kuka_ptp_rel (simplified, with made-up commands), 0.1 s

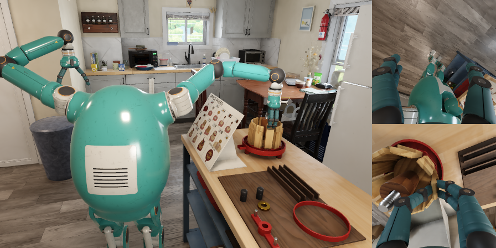R joints 113 55 99 95 71 86 -119, 138 -679 184, -3 0 -100, -99 10 2, 4, tips 0 -9 145, 12 11 146, -12 11 146. L joints 123 99 -73 115 -55 110 0, 323 324 338, 0 0 -100, 64 -77 0, 126, tips 0 75 145, 12 -74 147, -12 -74 147. Torso joints 467. Base. Camera -942 -246 605, 93 -2 -36, -2 -100 1

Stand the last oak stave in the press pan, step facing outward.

R: PTP_REL {A1 -0.32, A2 -0.06, A3 0.72, A4 0.27, A5 0.31, A6 -0.57, A7 -0.09}
R: GRIP(0.0)
